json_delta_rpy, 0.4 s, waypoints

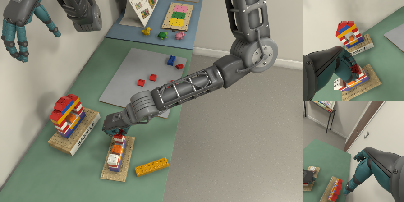R 380 -85 475, 0 0 -100, 100 0 0, 96, tips 15 -12 123, 21 106 124, 4 106 125, -13 107 122. L 340 76 110, 2 -1 -100, -36 93 -2, 25, tips 15 -27 124, 24 -67 125, 6 -67 125, -10 -42 56. Base. Camera 653 391 800, -56 -31 -77, -47 88 0

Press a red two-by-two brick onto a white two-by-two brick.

{"right": {"position": {"x": -0.5, "y": -0.2, "z": 0.5}}, "left": {"position": {"x": 0.1, "y": -0.3, "z": 3.3}, "rotation": {"roll": 0.3, "pitch": 0.3, "yaw": -0.1}, "grip": 0.33, "thumb": {"thumb_x": -0.1, "thumb_y": 4.6, "thumb_z": 0.3}, "index": {"index_x": -0.1, "index_y": -4.5, "index_z": 0.1}, "middle": {"middle_x": -0.1, "middle_y": -4.5, "middle_z": 0.3}, "ring": {"ring_x": 0.0, "ring_y": -0.1, "ring_z": 0.0}}, "base": {"forward": 0.1, "left": 0.0, "turn_left": 0.0}}
